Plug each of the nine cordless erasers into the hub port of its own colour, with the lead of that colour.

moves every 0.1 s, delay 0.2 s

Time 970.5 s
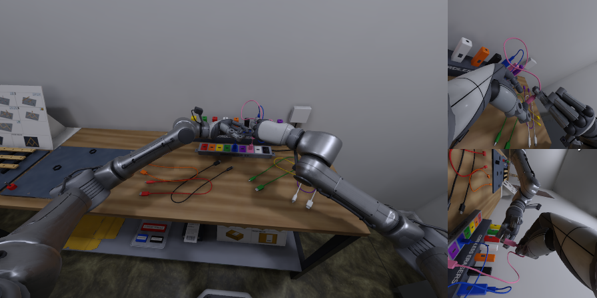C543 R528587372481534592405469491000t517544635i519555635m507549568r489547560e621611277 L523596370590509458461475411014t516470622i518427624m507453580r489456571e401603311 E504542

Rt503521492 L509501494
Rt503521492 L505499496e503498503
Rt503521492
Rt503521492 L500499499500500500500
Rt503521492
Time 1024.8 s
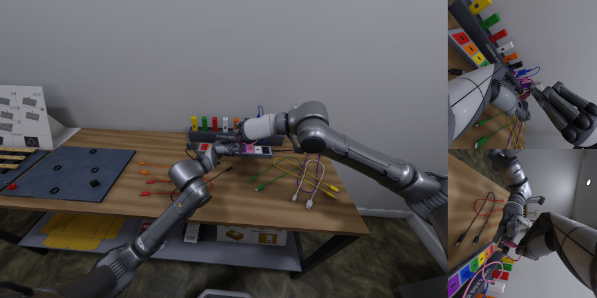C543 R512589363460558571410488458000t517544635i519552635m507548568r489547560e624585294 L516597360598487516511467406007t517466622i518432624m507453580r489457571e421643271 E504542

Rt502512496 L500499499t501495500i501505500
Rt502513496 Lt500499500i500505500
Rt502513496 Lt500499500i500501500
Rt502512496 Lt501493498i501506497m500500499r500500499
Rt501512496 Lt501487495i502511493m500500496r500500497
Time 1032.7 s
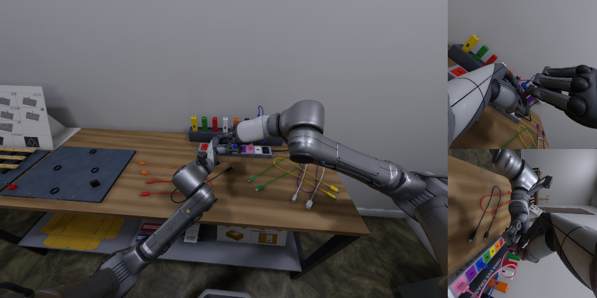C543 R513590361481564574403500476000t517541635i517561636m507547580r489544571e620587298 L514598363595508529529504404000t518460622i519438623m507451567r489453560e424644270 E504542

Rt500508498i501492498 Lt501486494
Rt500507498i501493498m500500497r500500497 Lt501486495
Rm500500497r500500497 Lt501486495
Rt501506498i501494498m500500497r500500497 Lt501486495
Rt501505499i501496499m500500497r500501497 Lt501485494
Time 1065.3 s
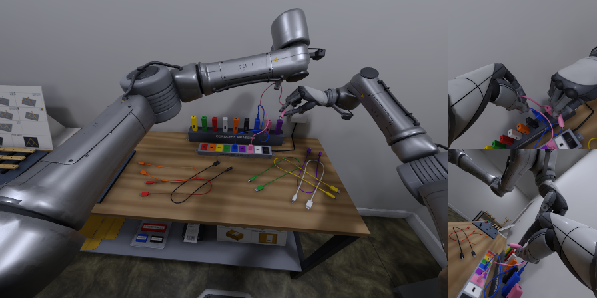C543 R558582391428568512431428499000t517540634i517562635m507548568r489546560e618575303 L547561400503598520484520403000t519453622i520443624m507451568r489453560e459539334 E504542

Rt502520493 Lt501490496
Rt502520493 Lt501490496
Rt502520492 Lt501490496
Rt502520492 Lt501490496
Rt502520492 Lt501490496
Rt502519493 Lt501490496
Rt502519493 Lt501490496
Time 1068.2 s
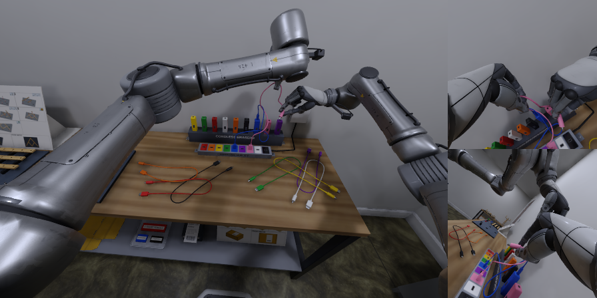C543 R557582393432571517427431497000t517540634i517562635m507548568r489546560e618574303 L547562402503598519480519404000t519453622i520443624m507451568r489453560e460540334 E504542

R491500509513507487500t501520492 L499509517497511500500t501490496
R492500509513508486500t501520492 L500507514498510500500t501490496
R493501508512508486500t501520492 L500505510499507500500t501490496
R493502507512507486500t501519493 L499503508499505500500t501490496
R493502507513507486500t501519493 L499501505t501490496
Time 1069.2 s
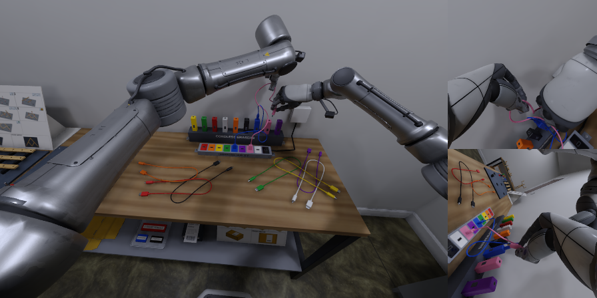C543 R553586404476576560404472497000t517540634i517562635m507548568r489546560e625567299 L548567411505599513463514408000t519453622i520443624m507451568r489453560e462541334 E504542

R494508507512508487500t501520492 Lt501490496
R495508507513507487500t501520492 Lt501490496
R495509506512506488500t501520492 Lt501490496
R496509506509505490500t502519492i504480492 Lt501490496
R497510507506504494500t502519493 Lt501490496
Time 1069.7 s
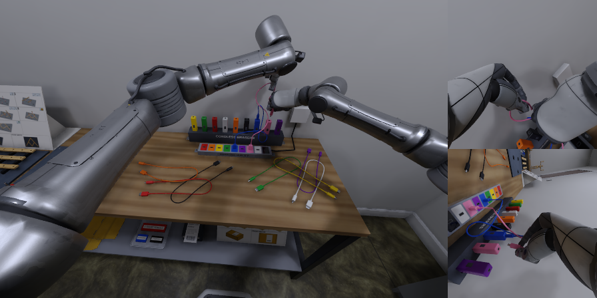C543 R552589409500565576400494506000t517540634i517562635m507548568r489546560e626566299 L548567411505599513463514408000t519453622i520443624m507451568r489453560e462542334 E504542

R499511508t502519493 Lt501490496
R500509506t502519493 Lt501490496
Rt502519493 Lt501490496
Rt502519493 Lt501489496
Rt502519493 Lt501489496
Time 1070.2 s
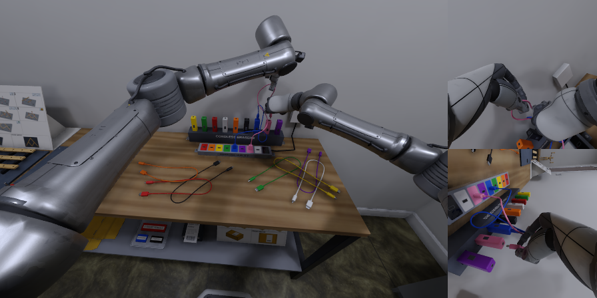C543 R552594412506561579400498509000t517540634i520562635m507548568r489546560e623571300 L548567411505599513463514408000t519453622i520443624m507451568r489453560e462542334 E504542

Rt502519493 L498498498t501489495
R499500499t502519493 Lt501490495
Rt502519493 Lt501490495
Rt502519493 Lt501490496
Rt502519493 Lt501490496
Rt502519493 Lt501490496
Rt502519493 Lt501490496
Rt502519493 Lt501490496
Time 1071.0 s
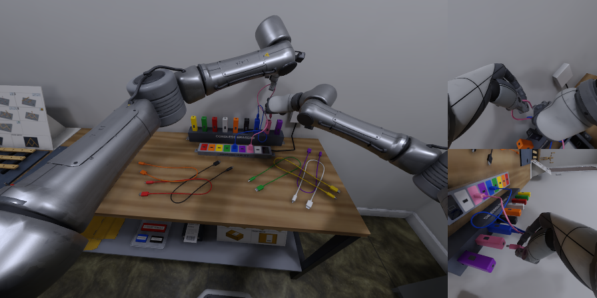C543 R552594412506561579400498509000t517540634i520562635m507548568r489546560e623571300 L548567411505599513463514408000t519453622i520443624m507451568r489453560e462542334 E504542

Rt502519493 Lt501490496
Rt502519493 Lt501490496
Rt502519493 Lt501490495
Rt502519493 Lt501490495
Rt502519493 Lt501490496
Rt502519493 Lt501490496
Rt502519493 Lt501490496
Rt502519493 Lt501490496
Rt502519493 Lt501490496
Rt502519493 Lt501490496
Rt502519493 Lt501490496
Rt502519493 Lt501490496
Rt502519493 Lt501490496
Rt502519493 Lt501489495
Rt502519493 Lt501489495
Rt502519493 Lt501490496
Rt502519493 Lt501490496
Rt502519493 Lt501490496
Rt502519493 Lt501490496
Rt502519493 Lt501490496
Rt502519493 Lt501490496
Rt502519493 Lt501489495
Rt502519493 Lt501489495
Rt502519493 Lt501490496
Rt502519493 Lt501490496
Rt502519493 Lt501490496
Rt502519493 Lt501490496
R498499499t502519493 Lt501490496
R496501499500500501500t502519493 Lt501490496
R495503499501501501500t502519493 Lt501489495
R496504499501501501500t502519493 Lt501489495
R498503499t502519493 Lt501490496
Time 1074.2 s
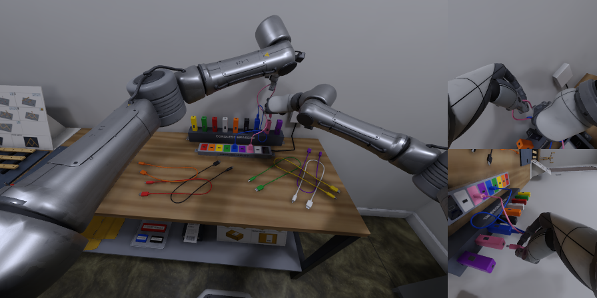C543 R551595412506560580400497509000t517540634i520562635m507548568r489546560e623572300 L548567411505599513463514408000t519453623i520443624m507451568r489453560e462542334 E504542

R499502499t502519493 Lt501490496
R499502499t502519493 Lt501490496
R499502499t502519493 Lt501490496
R499503499t502519493 Lt501489495
R499504499t502519493 Lt501489495
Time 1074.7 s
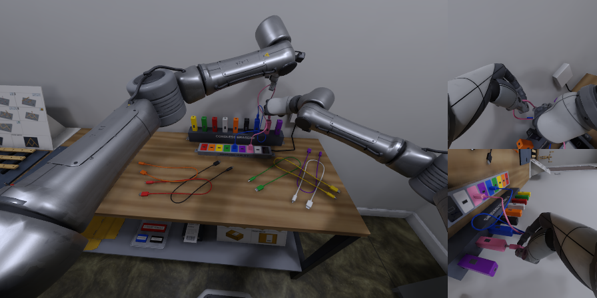C543 R551596412506560580401497510000t517540634i520562635m507548568r489546560e623574300 L548567411505599513463514408000t519453623i520443624m507451568r489453560e462542334 E504542

R499504499t502519493 Lt501490495
R499504499t502519493 Lt501490496
Rt502519493 Lt501490496
Rt502519493 Lt501490496
Rt502519493 Lt501490496
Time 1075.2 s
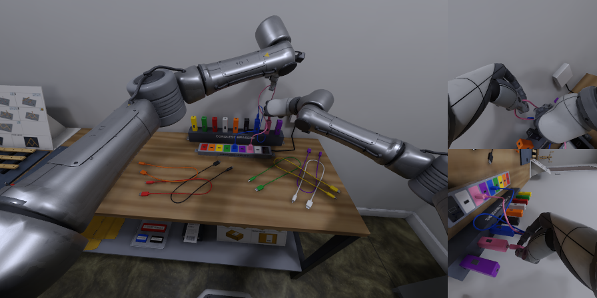C543 R551597413506560580401497509000t517540634i520562635m507548568r489546560e623574300 L548567411505599513463514408000t519453623i520443624m507451568r489453560e462542334 E504542

Rt502519493 Lt501490496
Rt502519493 Lt501489496
Rt502519493 Lt501489495
Rt502519493 Lt501489495
Rt502519493 Lt501490495
Rt502519493 Lt501490496
Rt502519493 Lt501490496
Rt502519493 Lt501490496
Rt502519493 Lt501490496
Rt502519493 Lt501490496
Rt502519493 Lt501490495
Rt502519493 Lt501490495
Rt502519493 Lt501490496
Rt502519493 Lt501490496
R499502499t501516494i500483493m500500502r500500501 Lt501490496
R499501499t500506498i499492497m500499506r500498505 Lt501490496
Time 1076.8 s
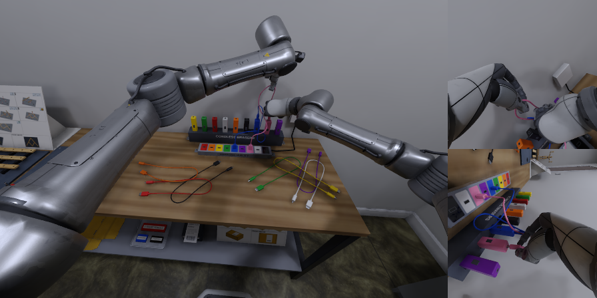C543 R551597413506560580401497509000t517540634i520562635m507548568r489546560e623574300 L548567411505599513463514408000t519453623i520443624m507451568r489453560e462542334 E504542

R500500499t499496500i499503500m500499506r500498508 Lt501490496
R500499497t499495500i498506500m499499506r500500507 Lt501490496
R500498497t499495500i498506500r500499506 Lt501489495
Rm500500506 Lt501490495
Rt500499500i499501500m500499503 Lt501490496
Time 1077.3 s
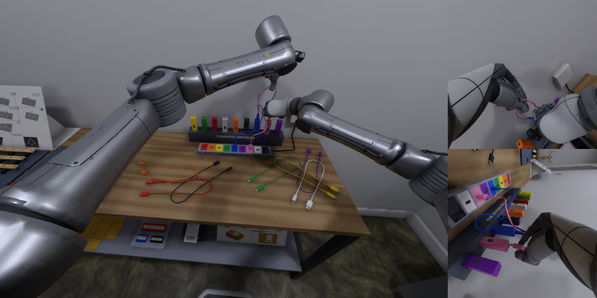C543 R552597412506560580401497510007t516534634i517567635m507547576r489544570e623574299 L548567411505599513463514408000t519453622i520443624m507451568r489453560e462542334 E504542

Rm500500502 Lt501490496
Rm500501501 Lt501490496
Rm500501501 Lt501490496
Lt501490496
R499499498 Lt501490496
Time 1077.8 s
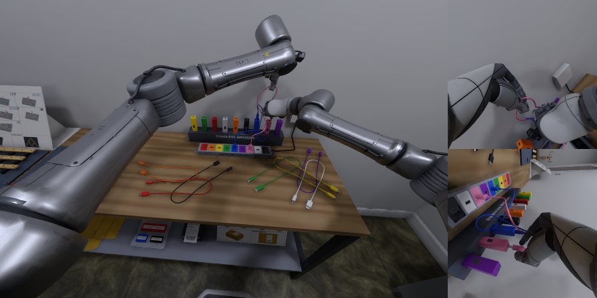C543 R552597412506560580401497510008t516533634i516568635m507547580r489544571e623574299 L548567411505599513463514408000t519453622i520443624m507451568r489453560e462542334 E504542

Lt501490496
Lt501490496
Lt501490496
Lt501490496
Lt501490496
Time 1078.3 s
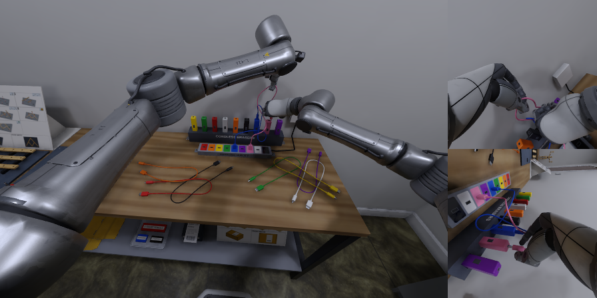C543 R552597412506560580401497510008t516533634i516568635m507547580r489544571e623574299 L548567411505599513463514408000t519453622i520443624m507451568r489453560e462542334 E504542

Lt501490496
Lt501490496
Lt501490496
Lt501490496
Lt501490496
Lt501490496
Lt501490496
Lt501490496
Lt501490496
Lt501490496
Lt501490496
Lt501490496
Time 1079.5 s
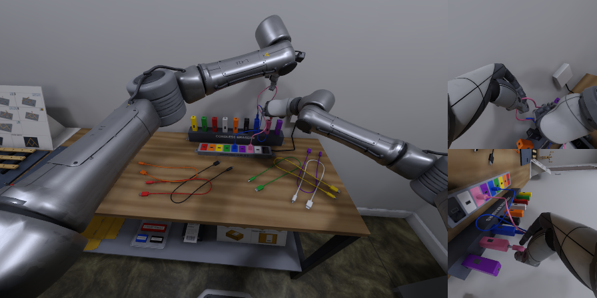C543 R552597412506560580401497510008t516533634i516568635m507547580r489544571e623574299 L548567411505599513463514408000t519453623i520443624m507451568r489453560e462542334 E504542

Lt501490496
Lt501490496
Lt501490496
Lt501490496
Lt501490496
Lt501490496
Lt501490496
Lt501490496
Lt501490496
Lt501490496
Lt501490496
Lt501490496
Lt501490496
Lt501490496
Lt501490496
Lt501490496
Lt501490496
Lt501490496
Lt501490496
Lt501490496
Lt501490496
Lt501490496
Lt501490496
Lt501490496
Lt501490496
Lt501490496
Lt501490496
Lt501490496
Lt501490496
Lt501490496
Lt501490496
Lt501490496
Lt501490496
Lt501490496
Lt501490496
Lt501490496
Lt501490496
Lt501490496
Lt501490496
Lt501490496
Lt501490496
Lt501490496
Lt501490496
Lt501490496
Lt501490496
Lt501490496
Lt501490496
Lt501490496
Lt501490496
Lt501490496
R499498498 Lt501490496
R499496497 Lt501490496
R499494496 Lt501490496
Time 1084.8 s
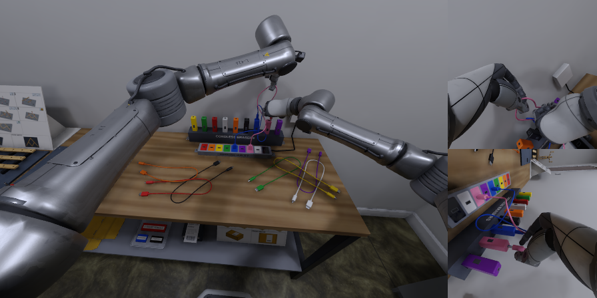C543 R552597412506560580401497510008t516533634i516568635m507547580r489544571e623574299 L548567411505599513463514408000t519453623i520443624m507451568r489453560e462542334 E504542

R499493496 Lt501490496
R499494497 Lt501490496
Lt501490496
R499498498 Lt501490496
Lt501490496
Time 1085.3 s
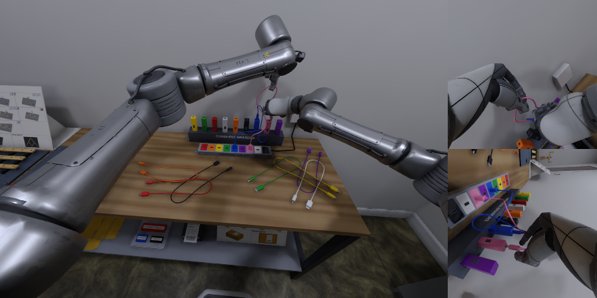C543 R552595411506560580401497510008t516533634i516568635m507547580r489544571e624573299 L548567411505599513463514408000t519453623i520443624m507451568r489453560e462542334 E504542

Lt501490496
Lt501490496
Lt501490496
Lt501490496
Lt501490496
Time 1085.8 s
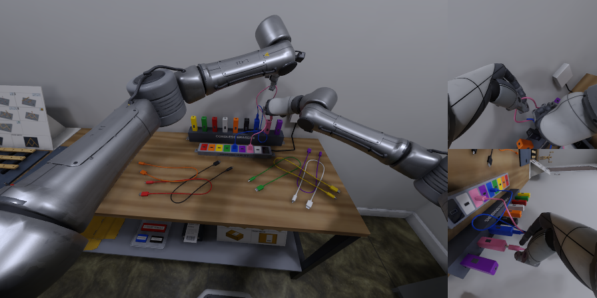C543 R552595410506560580401497510008t516533634i516568635m507547580r489544571e624573298 L548567411505599513463514408000t519453623i520443624m507451568r489453560e462542334 E504542

Lt501490496
Lt501490496
Lt501490496
Lt501490496
Lt501490496
Lt501490496
Lt501490496
Lt501490496
Lt501490496
Lt501490496
Lt501490496
Lt501490496
Lt501490496
Lt501490496
Lt501490496
Lt501490496
Lt501490496
Lt501490496
Lt501490496
Lt501490496
Lt501490496
Lt501490496
Lt501490496
Lt501490496
Lt501490496
Lt501490496
Lt501490496
Lt501490496
Rt500502500i500499500 Lt501490496
R499500498t501504500i501496500 Lt501490496
R499501498 Lt501490496
Rt500504500i500496500 Lt501490496
Rt501503500i500496500 Lt501490496
Rt500504500i500496500 Lt501490496
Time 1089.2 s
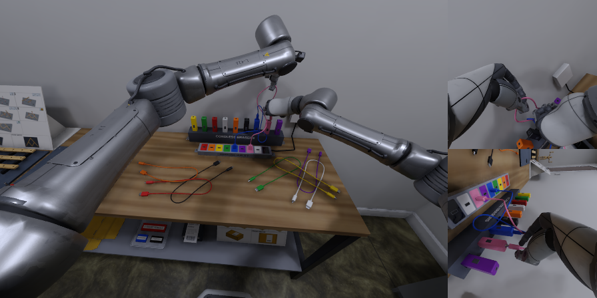C543 R552596410506560580401497510002t516537634i517564635m507547580r489544571e624573298 L548567411505599513463514408000t519453623i520443624m507451568r489453560e462542334 E504542

Rt500504499i500496499 Lt501490496
Rt501510497i502490497m500500497r500500497 Lt501490496
Rt501515495i502485495 Lt501490496
Rt501514495m500500496r500500497 Lt501490496
Rt501514495m500500497r500500497 Lt501490496
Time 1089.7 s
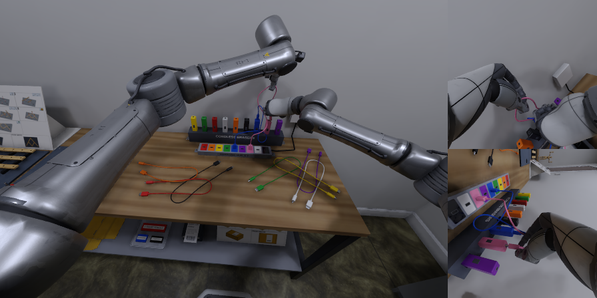C543 R552596410506560580401497510000t517540634i517561635m507547578r489544570e624573298 L548567411505599513463514408000t519453623i520443624m507451568r489453560e462542334 E504542

Rt501514496i502486495m500500497r500500497 Lt501490496
Rt501514496m500500497r500500497 Lt501490496
Rt501514495m500500497r500501497 Lt501490496
Rt502515495m500500497r500501497 Lt501490496
Rt502515495m500500497r500501497 Lt501490496
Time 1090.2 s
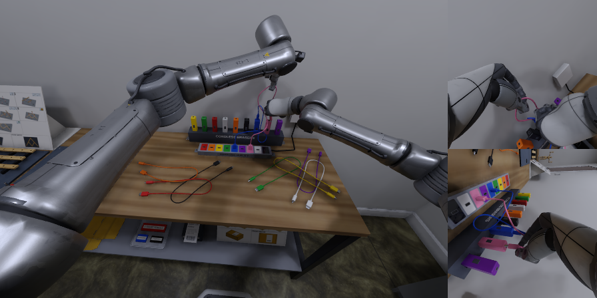C543 R552596410506560580401497510000t517540634i517560636m507548573r489544565e624573298 L548567411505599513463514408000t519453623i520443624m507451568r489453560e462542334 E504542

Rt501514496m500500497 Lt501490496
Rt501511497i502490497m500500497r500501498 Lt501490496
Rt501511496i502489496m500501498 Lt501490496
Rt501511496i502489496r500501499 Lt501490496
Rt501507497i501493497m500500502r500500502 Lt501490496
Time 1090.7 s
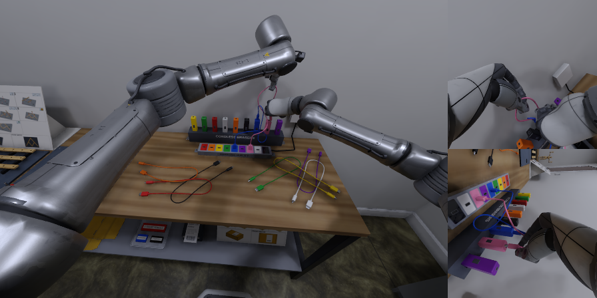C543 R552596410506560580401497510000t517540635i517560636m507548569r489546561e624573298 L548567411505599513463514408000t519453623i520443624m507451568r489453560e462542334 E504542

Rt500501499i500500499m500498505r500499506 Lt501490496
Rt499497500i499505500m500499507r501496508 Lt501490496
Rt499496500i499505500r500498508 Lt501490496
Ri499504500 Lt501490496
Ri500502500m500500502 Lt501490496
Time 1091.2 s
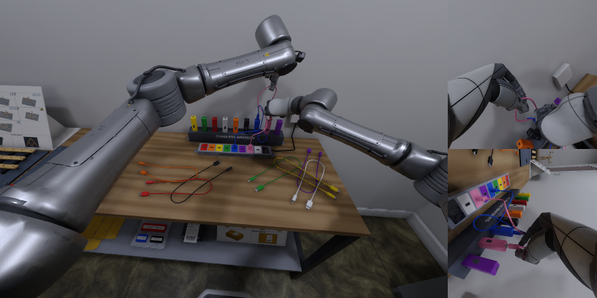C543 R552596410506560580401497510002t516537634i517564635m507547575r489543569e624573298 L548567411505599513463514408000t519453623i520443624m507451568r489453560e462542334 E504542

Rm500500502 Lt501490496
Rm499500502 Lt501490496
R498500498m499500502 Lt501490496
R498501498m500500502 Lt501490496
R498502498i500499500m500500502 Lt501490496
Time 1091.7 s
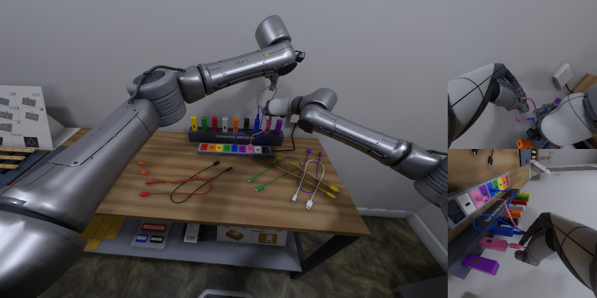C543 R552596410506560580401497510005t516535634i517566635m506547578r489543571e624574298 L548567411505599513463514408000t519453623i520443624m507451568r489453560e462542334 E504542

R499501498 Lt501490496
Lt501490496
R499499498 Lt501490496
Lt501490496
Lt501490496
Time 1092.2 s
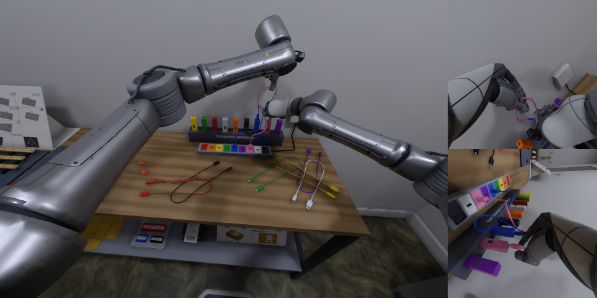C543 R552597410506560580401497510005t516535634i517565635m507547580r489543571e624574298 L548567411505599513463514408000t519453623i520443624m507451568r489453560e462542334 E504542

Lt501490496
Lt501490496
Lt501490496
Lt501490496
Lt501490496
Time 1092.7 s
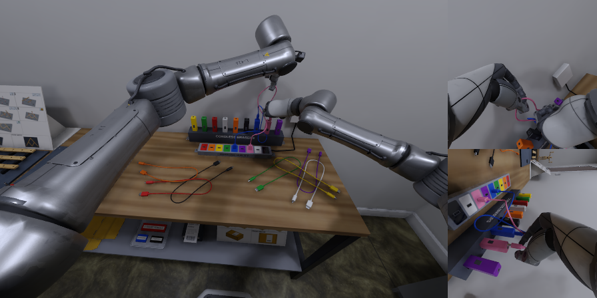C543 R552597410506560580401497510005t516535634i517565635m507547580r489543571e624574298 L548567411505599513463514408000t519453623i520443624m507451568r489453560e462542334 E504542

Lt501490496
Lt501490496
Lt501490496
Lt501490496
Lt501490496
Lt501490496
Lt501490496
Lt501490496
Lt501490496
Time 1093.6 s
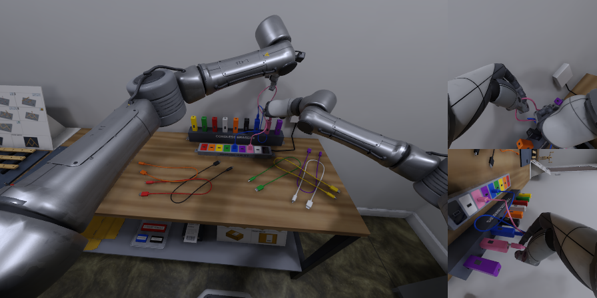C543 R552597410506560580401497510005t516535634i517565635m507547580r489543571e624574298 L548567411505599513463514408000t519453623i520443624m507451568r489453560e462542334 E504542

Lt501490496
Lt501490496
Lt501490496
Lt501490496
Lt501490496
Lt501490496
Lt501490496
Lt501490496
Lt501490496
Lt501490496
Lt501490496
Lt501490496
Lt501490496
Lt501490496
Lt501490496
Lt501490496
Lt501490496
R498499498 Lt501490496
R497498497 Lt501490496
R497497496 Lt501490496
Lt501490496
Lt501490496
R499499498 Lt501490496
Lt501490496
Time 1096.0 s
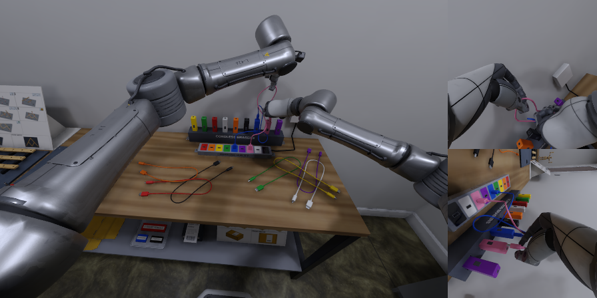C543 R551596409506560580401497510005t516535634i517565635m507547580r489543571e625574298 L548567411505599513463514408000t519453623i520443624m507451568r489453560e462542334 E504542

Lt501490496
Lt501490496
Lt501490496
Lt501490496
Lt501490496
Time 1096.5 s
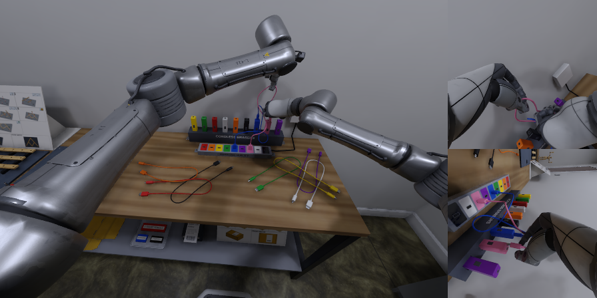C543 R551596409506560580401497510005t516535634i517565635m507547580r489543571e625574298 L548567411505599513463514408000t519453623i520443624m507451568r489453560e462542334 E504542

Lt501490496
Lt501490496
Lt501490496
Lt501490496
Lt501490496
Lt501490496
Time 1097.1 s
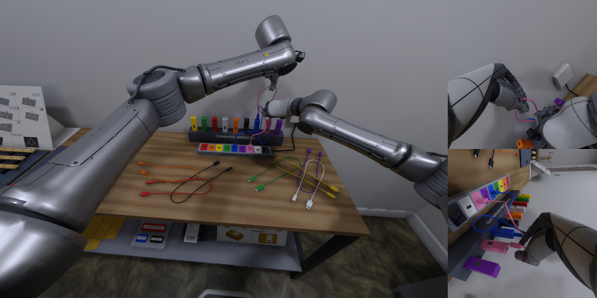C543 R551596409506560580401497510005t516535634i517565635m507547580r489543571e625574297 L548567411505599513463514408000t519453623i520443624m507451568r489453560e462542334 E504542

Lt501490496
Lt501490496
Lt501490496
Lt501490496
Lt501490496
Lt501490496
Lt501490496
Lt501490496
Lt501490496
Lt501490496
Lt501490496
Lt501490496
Lt501490496
Lt501490496
Lt501490496
Lt501490496
Lt501490496
Lt501490496
Lt501490496
Lt501490496
R498499498 Lt501490496
R497499495 Lt501490496
R497499492 Lt501490496
R498499493 Lt501490496
R498499496 Lt501490496
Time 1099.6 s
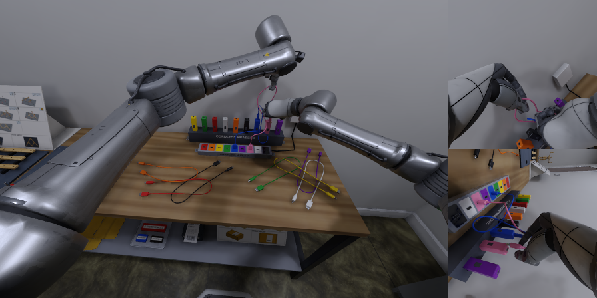C543 R551596407506560580401497510005t516535634i517565635m507547580r489543571e625575297 L548567411505599513463514408000t519453623i520443624m507451568r489453560e462542334 E504542

Lt501490496
Lt501490496
Lt501490496
Lt501490496
Lt501490496
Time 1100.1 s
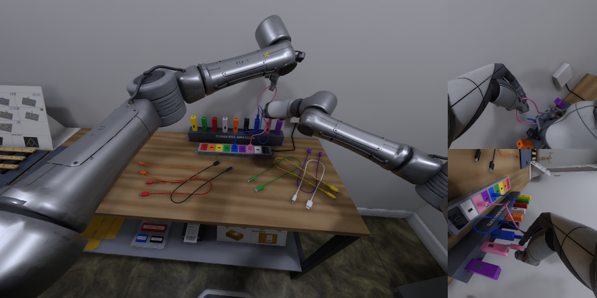C543 R551596407506560580401497510005t516535634i517565635m507547580r489543571e625575297 L548567411505599513463514408000t519453623i520443624m507451568r489453560e462542334 E504542

Lt501490496
R498499497 Lt501490496
R498499495 Lt501490496
Lt501490496
Lt501490496
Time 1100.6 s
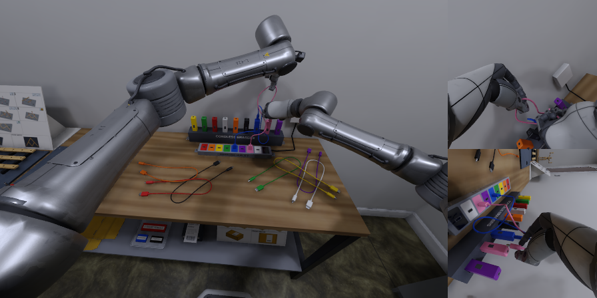C543 R550596406506560580401497510005t516535634i517565635m507547580r489543571e626575296 L548567411505599513463514408000t519453623i520443624m507451568r489453560e462542334 E504542

R499499499 Lt501490496
Lt501490496
Lt501490496
Lt501490496
Lt501490496
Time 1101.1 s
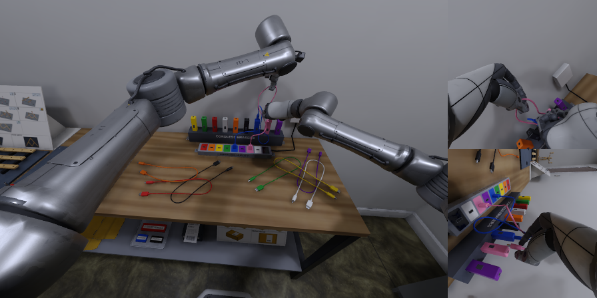C543 R550596406506560580401497510005t516535634i517565635m507547580r489543571e626576296 L548567411505599513463514408000t519453623i520443624m507451568r489453560e462542334 E504542

Lt501490496
R499499496 Lt501490496
R499499495 Lt501490496
Lt501490496
Lt501490496
R499499499 Lt501490496
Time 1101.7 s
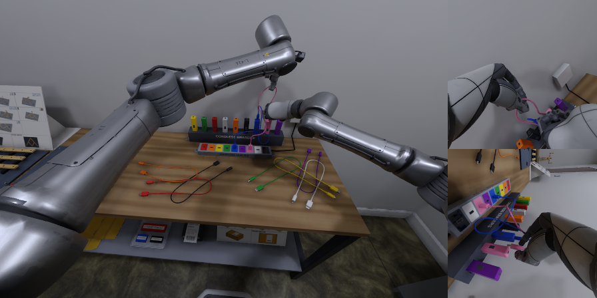C543 R550596405506560580401497510005t516535634i517565635m507547580r489543571e626576296 L548567411505599513463514408000t519453623i520443624m507451568r489453560e462542334 E504542

Lt501490496
Lt501490496
Lt501490496
Lt501490496
Lt501490496
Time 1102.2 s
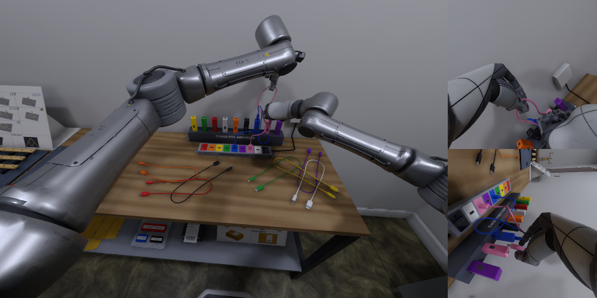C543 R550596405506560580401497510005t516535634i517565635m507547580r489543571e626576296 L548567411505599513463514408000t519453623i520443624m507451568r489453560e462542334 E504542

Lt501490496
Lt501490496
Lt501490496
Lt501490496
Rt500501500i500499500 Lt501490496
Rt501504500i500496500 Lt501490496
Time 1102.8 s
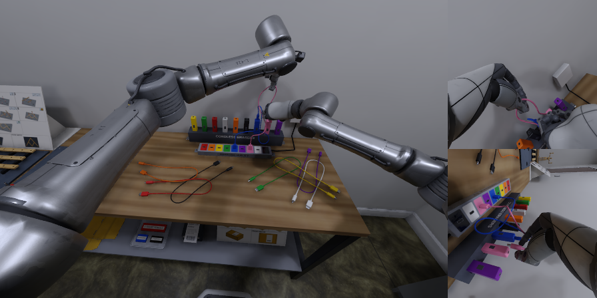C543 R551596405506560580401497510005t516535634i517565635m507547580r489543571e626576296 L548567411505599513463514408000t519453623i520443624m507451568r489453560e462542334 E504542

Lt501490496
Rt500504500i500496500 Lt501490496
Rt500504499i501496499 Lt501490496
Rt501513496i502487495m500500497r500500498 Lt501490496
Rt502521492i504478491r500500497 Lt501490496
Rt502523491i504477490m500500497r500500497 Lt501490496
